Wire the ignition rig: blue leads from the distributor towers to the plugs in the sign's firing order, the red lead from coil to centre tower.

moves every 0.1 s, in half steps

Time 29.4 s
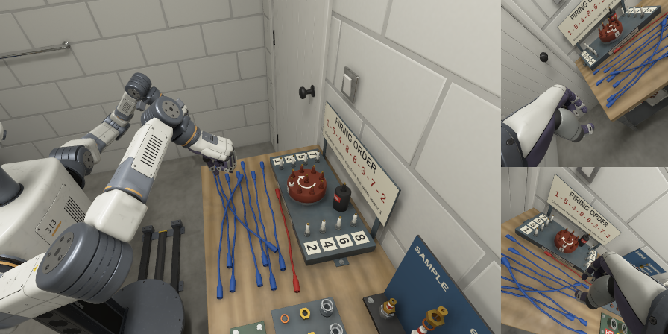C542 R469621385500600500599500510013t515527625i515567626m506543574r490540566l478539560e430587301 L419641469500600500400500490013t515473625i515433626m506456575r490460566l479461560e337645495

hold
R498502501501500502500
R494504506505500504500
R491506512511502507500e501502495
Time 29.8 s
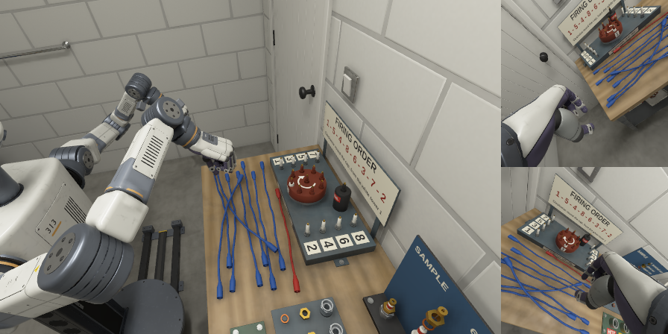C542 R468622385498600502599502510013t515527625i515567626m506543574r490540566l478539560e430587300 L419641469500600500400500490013t515473625i515433626m506456575r490460566l479461560e337645495

R485510521519502512500e500500493
R475512529526504517500e500502488
R467514534532506523500e502504487
R459512541536508529500e502506485
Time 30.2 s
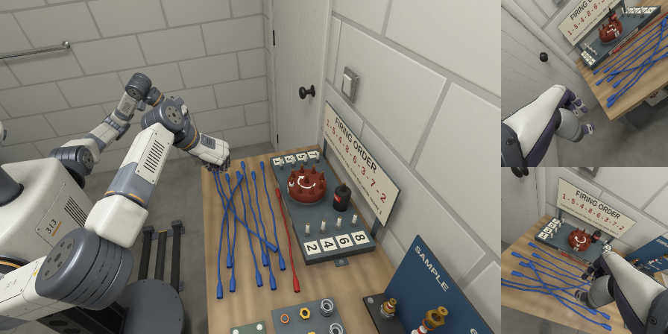C542 R462624392485597522599513508013t515527625i515567626m506543574r490540566l478539560e430588299 L419641469500600500400500490013t515473625i515433626m506456575r490460566l479461560e337645495

R452510545543512537500e503506482
R446504549550516544500e502508476
R439494551553520552500e502510476
R436482553556526562500e502510476
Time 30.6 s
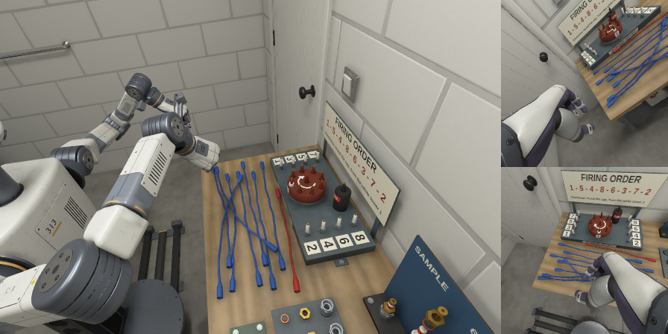C542 R450623404461574556590543506013t515527625i515567626m506543574r490540566l478539560e431589295 L419642469500600500400500490013t515473625i515433626m506456575r490460566l479461560e337645495

R438468552558532573500e502510473
R444456546559536581500e503512470
R453442538557540591500e502514468
R468432529555544602500e501516467
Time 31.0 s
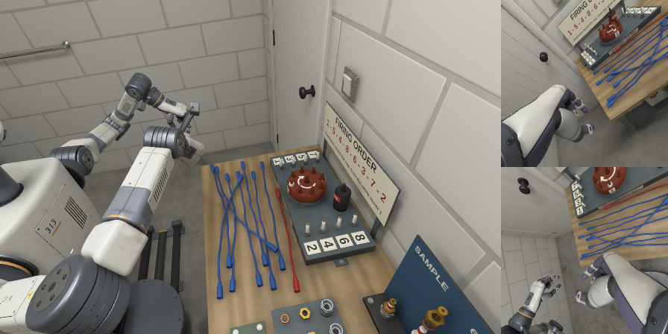C542 R438611414454516587552584512013t515527625i515567626m506543574r490540566l478539560e431591289 L419642469500600500400500490013t515473625i515433626m506456575r490460566l479461560e337645495

R488426519553548611500e501516467
R507426508551550616500e500516465
R530428496550550622500e498516466
R551436483548552623500
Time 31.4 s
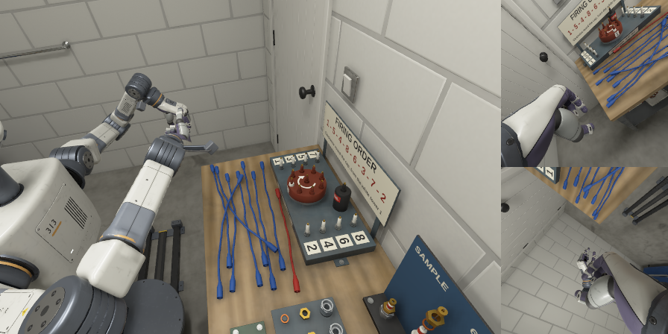C542 R443594416500461592482591538013t515527625i515567626m506543574r490540566l478539560e431593282 L419642469500600500400500490013t515473625i515433626m506456575r490460566l479461560e337645495

R569450470547552624500
R580468459547552624500
R589492446547552624500
R589516435547552621500
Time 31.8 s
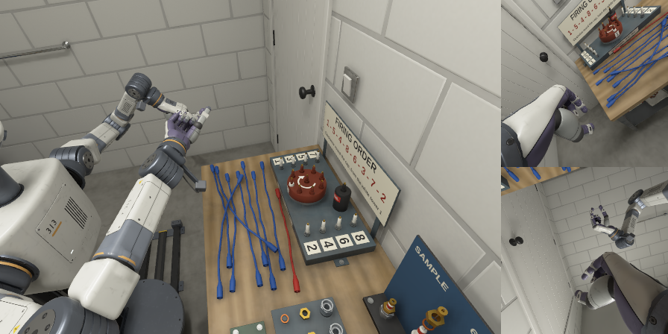C542 R463589405568466565445535576013t515527625i515567626m506543574r490540566l478539560e430595276 L419642469500600500400500490013t515473625i515433626m506456575r490460566l479461560e337645495

R587540424547554621500
R577562419544556616500e493512469
R566580411542560612500e491506470
R549592407540562605500e491504473
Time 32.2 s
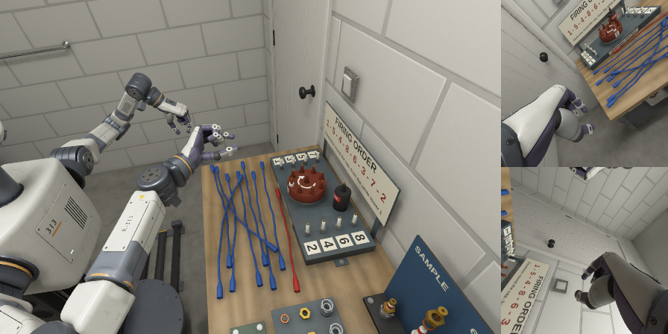C542 R479605387593522528479472594013t515527625i515567626m506543574r490540566l478539560e429598269 L419641469500600500400500490013t515473625i515433626m506456575r490460566l479461560e337645495

R531600404538562598500e491508473
R512604404535564589500e490506476
R496602404528566581500e491506477
R482598408523564573500e492506479
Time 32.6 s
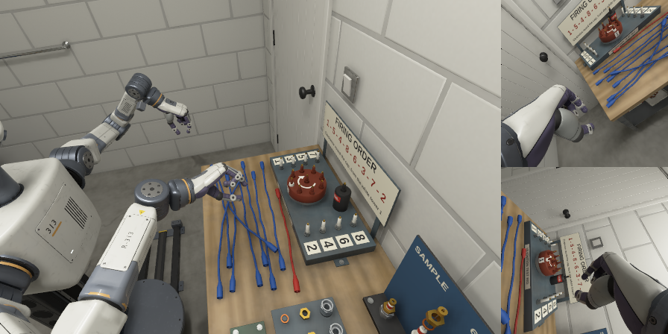C542 R480628366569572501543457580013t515527625i515567626m506543574r490540566l478539560e427600264 L419642469500600500400500490013t515473625i515433626m506456575r490460566l479461560e337645495

R472592412520564568500e491504482
R464582417515560559500e492504484
R459570424508556549500e493504485
R455560429504552542500e493502485
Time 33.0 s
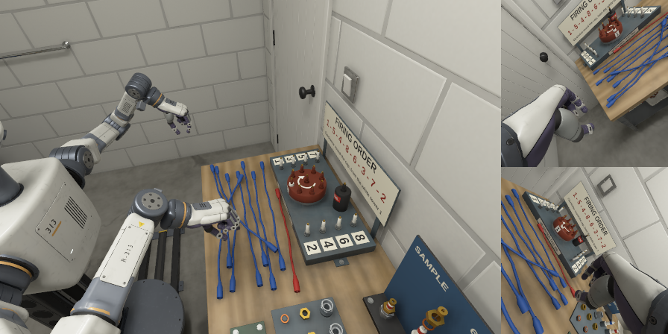C542 R471646348533594487585477548013t515527625i515567626m506543574r490540566l478539560e425602259 L419642469500600500400500490013t515473625i515433626m506456575r490460566l479461560e337645495

R457550440501544537500e494502490
R460538449499538529500
R464530456497532523500
R472522465499526517500
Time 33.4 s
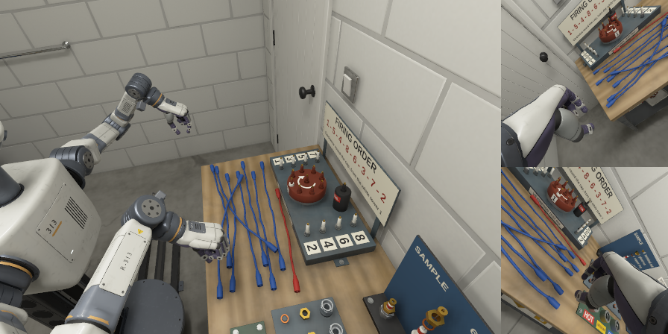C542 R462653337510598482597495524013t515527625i515567626m506543574r490540566l478539560e424602257 L419642469500600500400500490013t515473625i515433626m506456575r490460566l479461560e337645495

R478514476498518513500
R486508485498512508500
R494504494
hold
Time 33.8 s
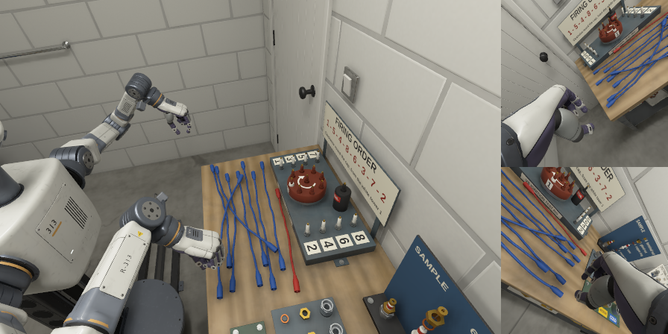C542 R459655334504598481599500517013t515527625i515567626m506543574r490540566l478539560e423603256 L419642469500600500400500490013t515473625i515433626m506456575r490460566l479461560e337645495

hold
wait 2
L503502501
L505506501498498501500
L508510502e508510498
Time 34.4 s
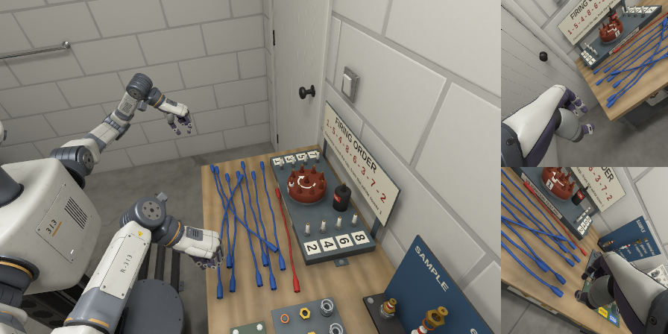C542 R459655335504598481599500517013t515527625i515567626m506543574r490540566l478539560e424603256 L419642469499600499401499489013t515473625i515433626m506456575r490460566l479461560e337645495

L512514500497496502500e514516496
L518518499496496500500e522520494
L524522497497494502500e523518495
L529524494497494502500e529520494
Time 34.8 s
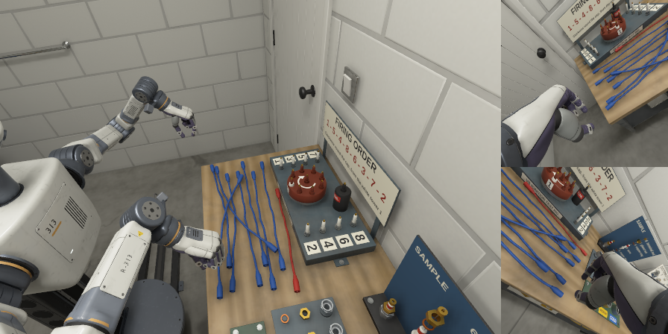C542 R459655335504598481599500517013t515527625i515567626m506543574r490540566l478539560e424603256 L423646468498600497401498486013t515473625i515433626m506456575r490460566l479461560e341649494

L533526489497494502500e535520493
R500500500 L537528484497496502500e541522491
L541528480498496504500e548520490
L547526474e554516489
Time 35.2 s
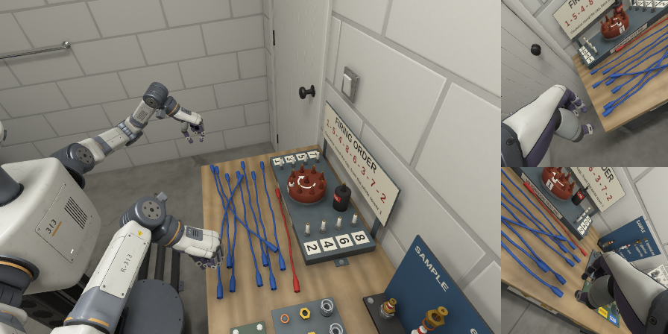C542 R459655335504598480599500517013t515527625i515567626m506543574r490540566l478539560e424603256 L431652465496600495402495483013t515473625i515433626m506456575r490460566l479461560e349653492

L550522470502498503500e558512488
L551520465504500502500
L552514462507500503500
L551512460508500502500e562494486
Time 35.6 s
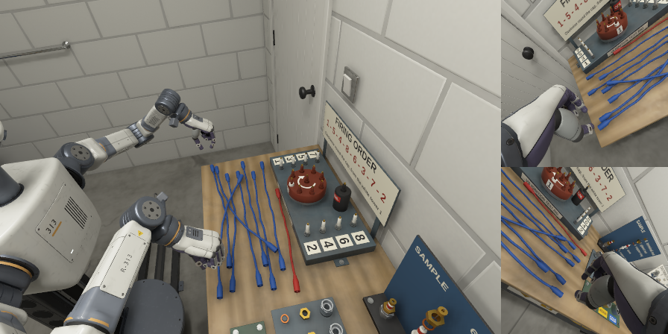C542 R459655335504598480599500517013t515527625i515567626m506543574r490540566l478539560e424603256 L442656458493600498402493483013t515473625i515433626m506456575r490460566l479461560e362655490

L550506458512500500500e558484488
L545502459513502499500e556480488
L542498461513502499500e555480486
L538496466512502497500e547480485
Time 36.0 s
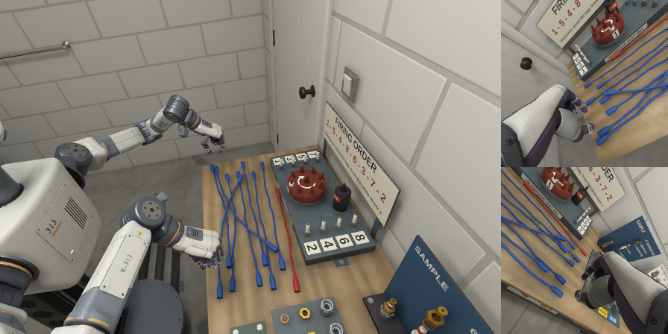C542 R459655335504598480599500517013t515527625i515567626m506543574r490540566l478539560e424603256 L451656450494600507402495483013t515473625i515433626m506456575r490460566l479461560e374651487

L535494469514500496500e545480485
L528494474514500496500e538480486
L523492479512500497500e530478491
L518494484510500497500e522480494
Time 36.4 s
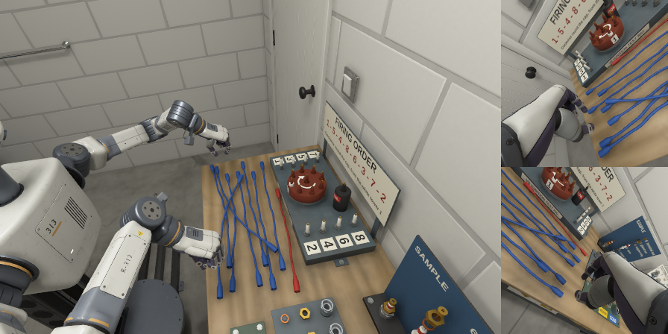C542 R459655335504598481599500517013t515527625i515567626m506543574r490540566l478539560e424603256 L457654446496598517402499482013t515473625i515433626m506456575r490460566l479461560e382647484

L513494490508500498500e516484495
L508498493e510492497
L502498496
hold
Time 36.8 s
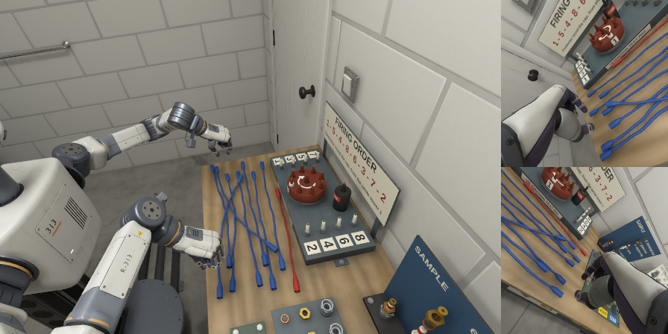C542 R459655335504598481599500517013t515527625i515567626m506543574r490540566l478539560e424603256 L458654444496598519402500482013t515473625i515433626m506456575r490460566l479461560e385645483

hold
L500500500
hold
R500506500498500501500 L503506498504502500500
R500518500496502500500 L509518492511508498500
R501532502490502499500 L516534483518516499500
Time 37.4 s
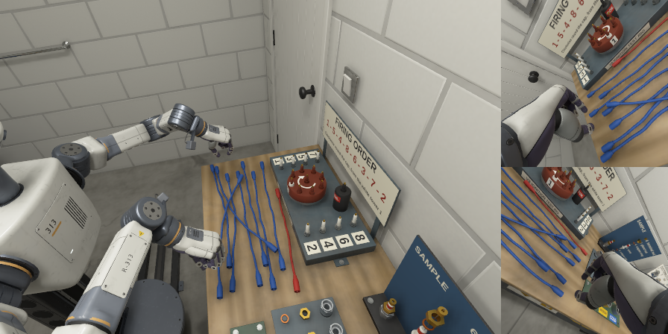C542 R459657334503598479599500517013t515527625i515567626m506543574r490540566l478539560e424603257 L459655444497597523401501485013t515473625i515433626m506456575r490460566l479461560e385645483

R499542503487504498500 L521544480527524498500
R499548503485504498500 L522548478534530498500
R500548504482504497500e523504542 L521550476536532497500
R499546503482506497500 L521550476537530496500
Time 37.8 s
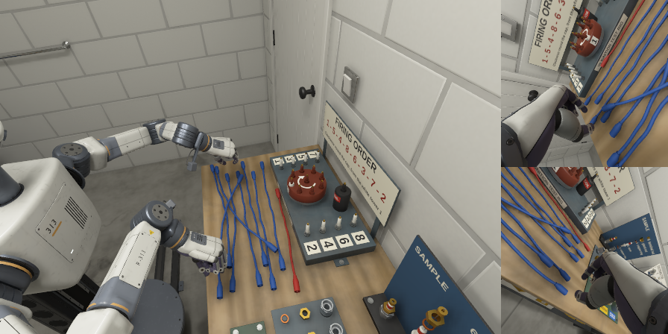C542 R459666335504595469599500514013t515527625i515567626m506543574r490540566l478539560e428605264 L464664440505590543400503504013t515473625i515433626m506456575r490460566l479461560e387648481

R499548503482506497500 L522550478537530496500
R499546503483506499500 L520546479533530496500
R501538502486504499500 L516540483528526497500
R499530503490502499500 L512532488522520498500
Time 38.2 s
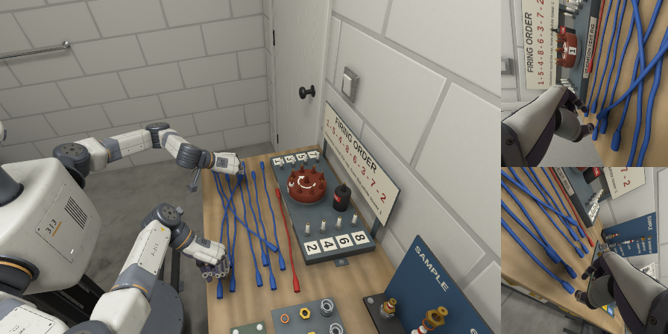C542 R459675335504590457599500510013t515527625i515567626m506543574r490540566l478539560e433608272 L468673437517577562403501526013t515473625i515433626m506456575r490460566l479461560e389651479

R498520501495502499500 L509520492512512497500
R500512500 L506512494506506499500
R500506500498500501500
hold
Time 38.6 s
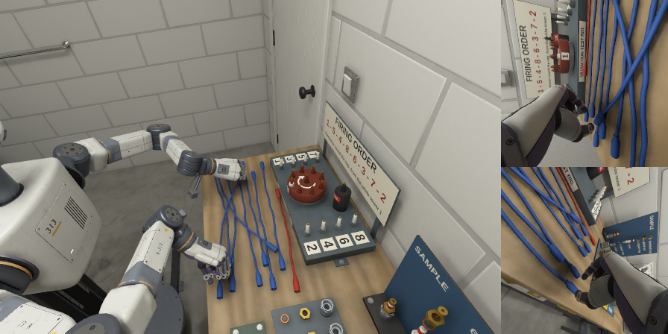C542 R459678335504589455600500509013t515527625i515567626m506543574r490540566l478539560e434610274 L470676436521573565405500531013t515473625i515433626m506456575r490460566l479461560e389653478

R500500500 L500500500
hold
R500500500 L500502500
R498516501 L500516500500502500500
R497534502 L498534501500504500500
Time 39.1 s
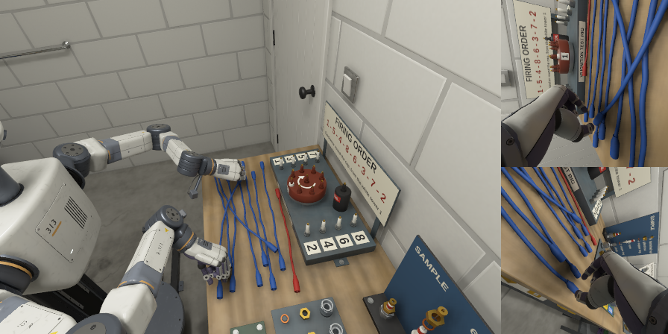C542 R459679335504589455600501509013t515527625i515567626m506543574r490540566l478539560e434610275 L470677436522573565405500532013t515473625i515433626m506456575r490460566l479461560e388653478

R497538502 L498540501
R498530501e504512507 L500534500
R497518499500502500500e502504508 L500526500
R493508500500506500500 L500516500
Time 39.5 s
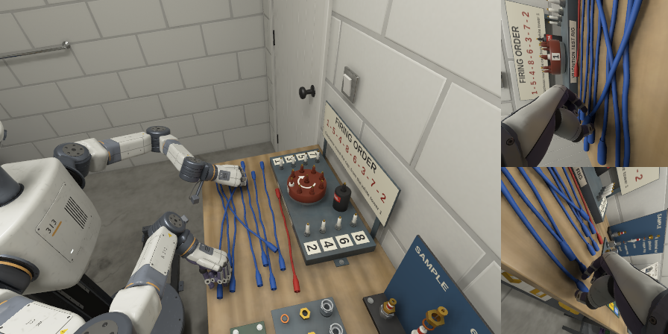C542 R458685335503589455600501509013t515527625i515567626m506543574r490540566l478539560e435613276 L470685436523573565406500533013t515473625i515433626m506456575r490460566l479461560e387656478

R493506500 L501508502
R498510501
R500508500
R500504500
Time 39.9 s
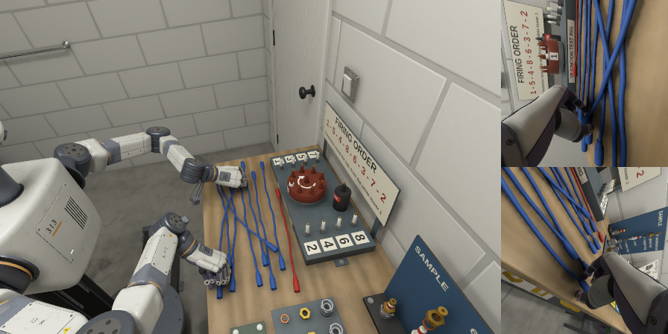C542 R458687335502589454600501507013t515527625i515567626m506543574r490540566l478539560e435614277 L470686436523573565406500533013t515473625i515433626m506456575r490460566l479461560e386656478

Rt500505500i500496500 Lt500494500i500504500
Rt500507500i500494500 Lt500492500i500505500
Li500506500
Rt500506500i501493500 Lt500494500i500506500
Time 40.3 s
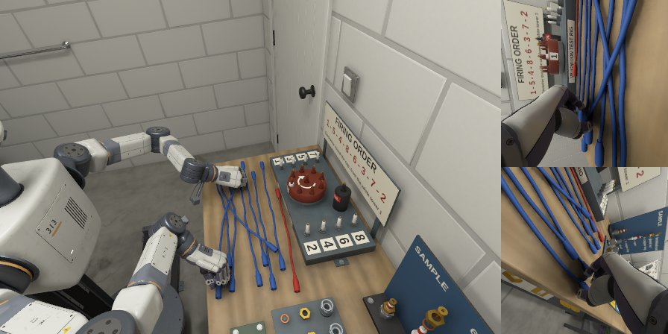C542 R458687335503589454600501507006t515533625i515563626m506543574r490540566l478539560e435614277 L470686436523573565406500533005t515467625i515438626m506456574r490460566l479461560e386656478

Rt500506500i501493500 Lt500498500i501506500
R499502498500500500500t500506499 Lt501491497i501508497m500500499r500500499l500500499
Rt501510497i502488496m500500499r500500499l501500499 L500500500t502481493i503517493m500500497r500500497l500500498
Rt502520491i504477490m500500497r500500497l501501498 Lt504471487i505525488l500500497
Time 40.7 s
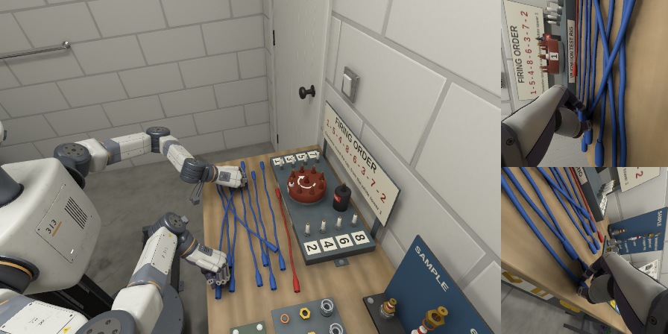C542 R458686335503589455600500507002t515536625i515561627m506543574r490540566l479539559e435614277 L470686436523573565406500533002t515465625i516440625m506456573r490460565l479461559e386656478

Rt504530485i507467483l501500497 Lt503471487i505526488m500500497r500500497
R500502500t504531485i506469484m500500497r500500497l501500497 Lt503471487i505527487m500500497r500500497l501499497
Rm500500497r500500497l501500498 Li505528487m500500497r500500497
Rm500500497r500500497l501500498 Lt504471487i505529486m500500497r500500497l501499498
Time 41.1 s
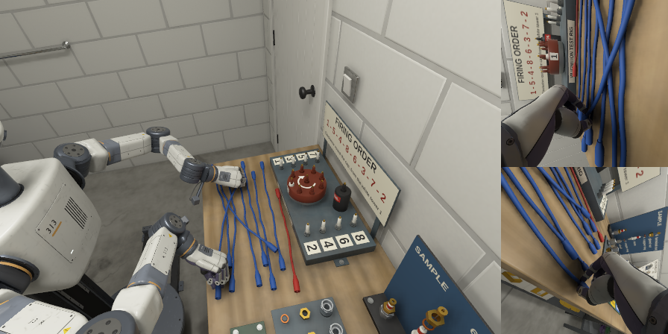C542 R458686335503589454600500507000t515536624i516559626m506544571r490540562l479539556e435614277 L470686436523573565406500533000t515463624i517441625m506456570r490460561l479460555e386656478

Rm500500497r500500497l500500498 Lt504471486m500500497r500500497l500500498
Lt504470486m500500497l500500498
R499500498504500500500m500500497r500501497l500500498 L501498502496500500500m500500497r500499498l500500498
R500494496511504498500 L500490504489496502500t505471486m500500497r499499498l500499498e495490508
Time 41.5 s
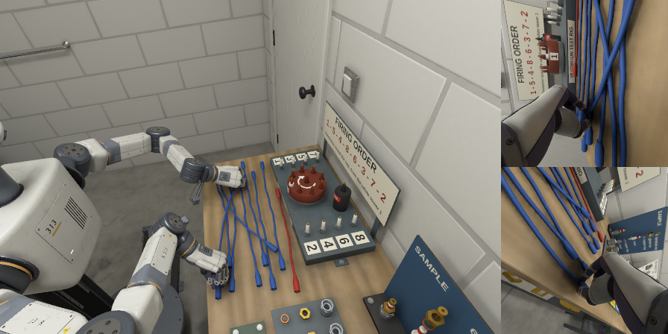C542 R458686335503589455600500507000t515536624i516559626m507544567r490540559l479539554e435614276 L470685436522573564406500533000t514463624i517441625m506456566r491460558l479460553e386656479

R499488491520508495500t504529487i505471486m500500497r500501498l500501498 L502482508479492501500e493484511
R498480489527510491500t503521492i503478491m500500497r500501498 L501476509470488497500m500499498r499499499
R497476490531512486500t502515495i502485495 L501470509465486493500
R498468492533514485500m500501498r499501499l500501499 L500462507464486491500
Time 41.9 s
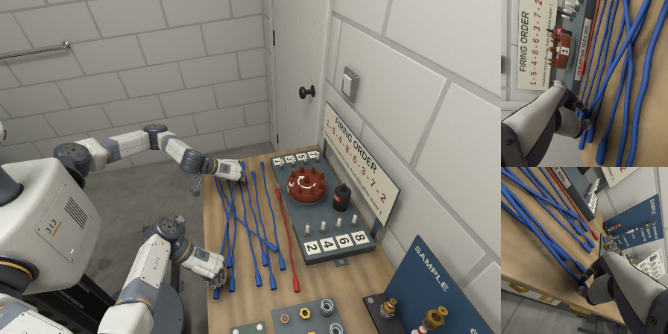C542 R457683334506596471600494499001t516536624i516559626m507544564r490541557l479540552e432615268 L470681437520584551403508525000t515463624i517440625m506455563r490458557l479459551e384654481

R499462494533514485500t501518494i503482493r499501499 L501452506464484491500i505530485r500498499l500499499
R500452496533514485500t501521492i503478491l500501499 L499442503465484493500
R502446499531514486500t502524490i504475489r500501499e478488464 L500434500466484495500
R509442504531514486500t502527488i505473488l500501500e481486472 L506430499465482496500
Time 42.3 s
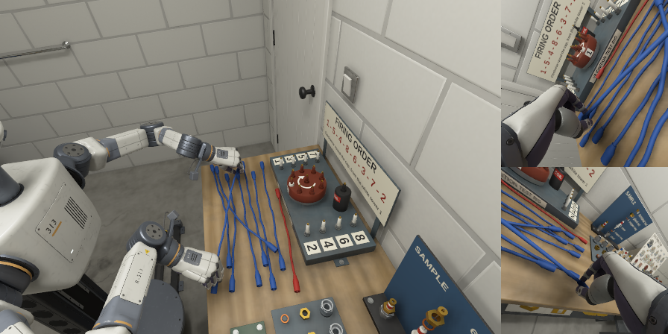C542 R458674334514599493598485487002t516536624i516559626m507545563r490542556l478541551e427614259 L470670436520593531402518511001t515463624i516441625m507455563r490457556l478458550e382651483

R522444510532514488500t502522491i504479491e484490477 L516430495465482496500
R540448516532510488500t501515495i501485494r500501500 L528434488465482493500
R559454520532508488500 L541442482465484493500
R574462526531506486500 L551454481465484493500
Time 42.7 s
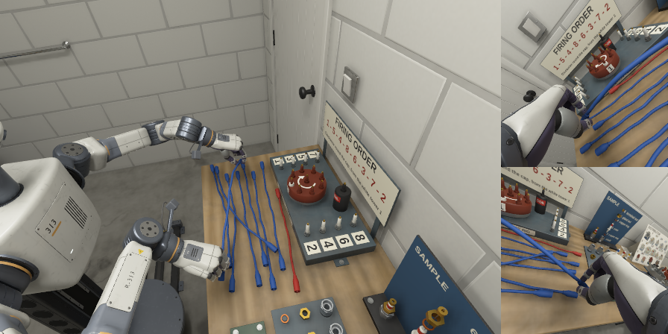C542 R465663338523596514595481475002t515536624i515560626m507545563r490543556l478542551e425613254 L475657434522597509403523493001t515463624i516441625m507455563r490457556l478458550e386649481

R587468532531504486500t502516494i503483494e504514502 L562462479466482490500
R595472534531502486500t503520493i504480493e507514508 L568466478467482492500
R599474532532502488500t503523491i504477491e509514511 L574470479469482491500
R603476531531502489500t503526489i504474488e514518520 L577470481469480491500
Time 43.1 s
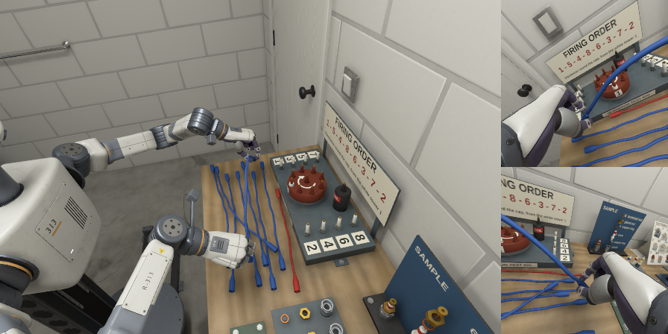C542 R485656345532588534592479468001t515536624i519559626m507545563r490543556l478542551e426616256 L489649429528595489406524475001t515463624i516441625m507455563r490457556l478458550e396651473

R602478530529504490500t504528488i502471486e517522525 L577474484472480491500
R606480532530504491500t507530486i501469484e521522534 L581474484472480491500
R606482532530502491500t509531486e523522538 L584478484473478493500e548492448
R605486535530502491500i505470485e525524546 L585480482473478493500e546488444
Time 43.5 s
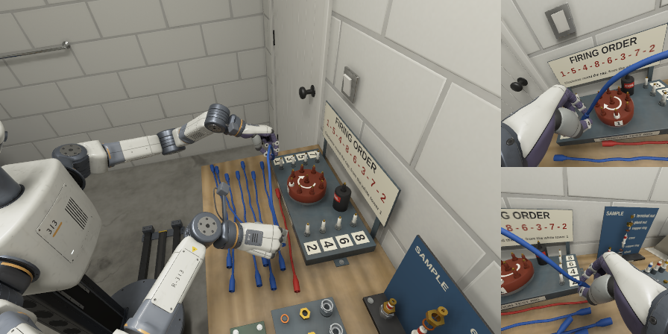C542 R506652353538578551590481462000t512536624i517558626m507545563r490543556l478542551e430620262 L506644425535590474412522457001t515463624i516441625m507455563r490457556l478458550e406650463

R603488536531504493500t510531485e526524554 L584480480472478491500e545484443
R603494539530506496500e527528563 L585486479470476493500e543484439
R602496541531506498500e528528574 L587492478468476494500
R597502544531506498500e526528582 L583498475468476494500
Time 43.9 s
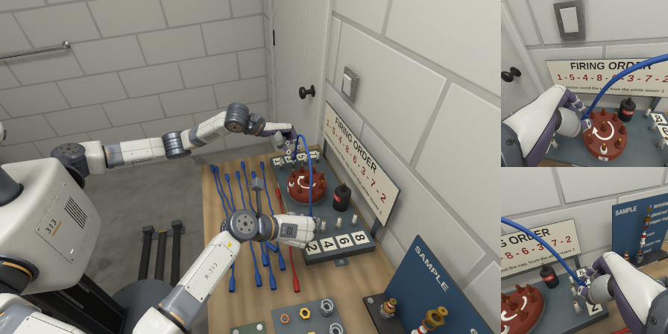C542 R528649361541564565589488456001t517536624i516559626m507545563r490543556l478542551e435625275 L524640420544581462422514440001t515463624i516441625m507455563r490457556l478458550e416646450

R589508542532508499500e522536587 L578506474470476493500
R581514545534510498500t502530485i506470485e514534589 L572510473470476493500
R568524539531510500500 L562520479473476493500
R557530529519512500500 L551528488482476497500
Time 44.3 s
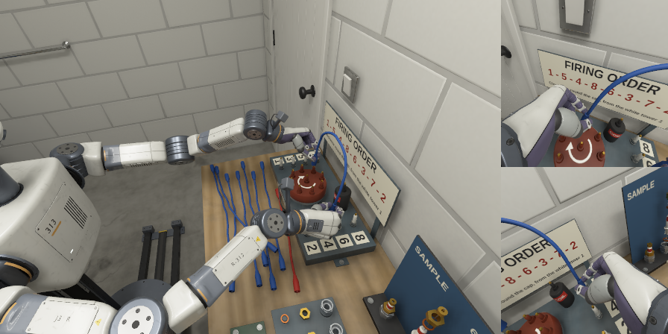C542 R544651369545548575586498449000t520537624i516559626m507545563r490543556l478542551e438631292 L540642415554570454433503426001t515463624i516441625m507455563r490457556l478458550e422642437

R543528516507514500500t500530486 L536528497492480498500
R523520507502510499500 L519518500499486498500
R507508503502508499500t500529487i506471486 L505510501500490500500
R501502502t498521492i504479491
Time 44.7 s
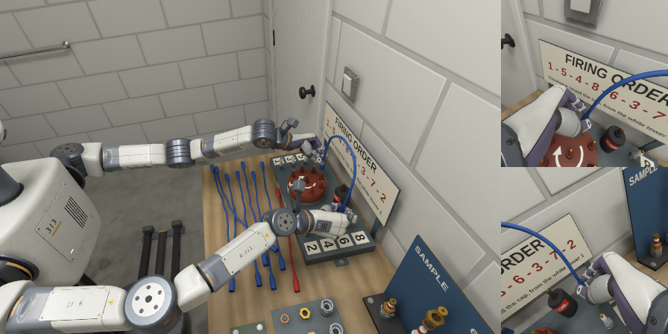C542 R551655371551545573582500443000t519536624i516559626m507545563r490543556l478542551e439634302 L545647415559568457442500419001t515463624i516441625m507455563r490457556l478458550e424641431

Rt497514495i502485494
Ri502485495
Rt500515495
hold
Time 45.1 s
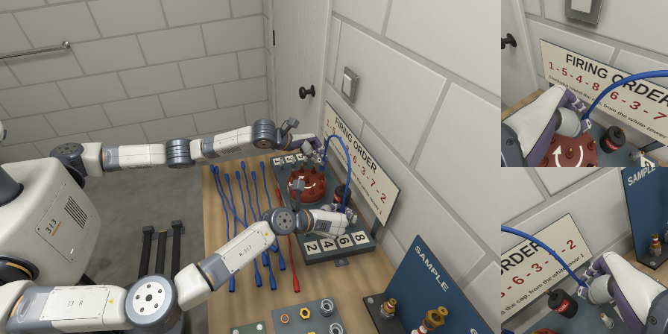C542 R551655372551545573582501442002t515536624i515560626m507545563r490543556l478542551e439634303 L545647415560568458442500418001t515463624i516441625m507455563r490457556l478458550e424641431

L500500500
R499500498t502518494i503482493 L500502500t505466483i507534481
R497502495t502519493i503481492 L503508498t506464482i508536480
R496506493 L505512497t506464481i508536479
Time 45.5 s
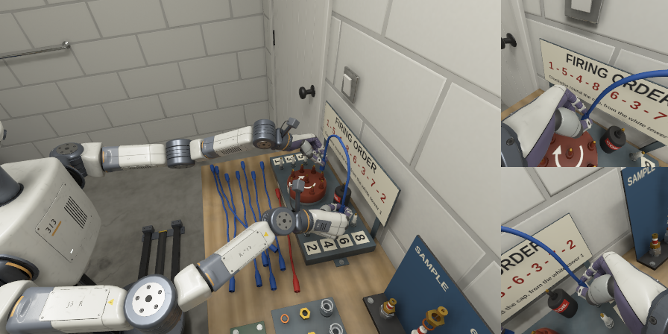C542 R550655371551545573582500442002t515536624i516559626m507545563r490543556l478542551e439634302 L545647415560568458442500418000t515463624i516441625m507455563r490457556l478458550e424641431

R497508495 L503514498
R499512498497500499500 L500514500501500497500
R499516503495500499500 L498518501501500495500
R500522504492500498500 L497524502500500493500
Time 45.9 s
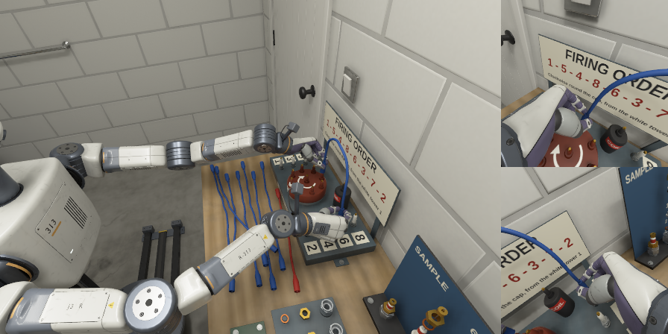C542 R550658371551546572582499442002t515536624i516559626m507545563r490543556l478542551e438636301 L545650414561568458442501418000t515463624i516441625m507455563r490457556l478458550e424643431

R500528504491500501500 L498530501
R501532502492500502500 L500536500501498497500
R503540501495504503500t501522492i504479492 L503542501501496502500
R507550503496508505500t501526489i505475489 L507552500501492506500
